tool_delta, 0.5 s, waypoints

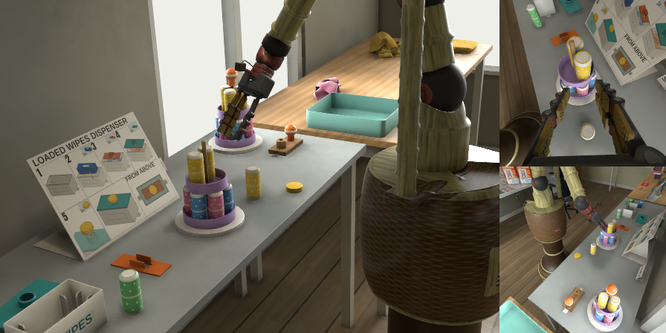R -81 659 1802, -49 78 -39, -63 0 78, 49. Camera 901, -2 39 92, 100 5 0

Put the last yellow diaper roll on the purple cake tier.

R401472483457498555514
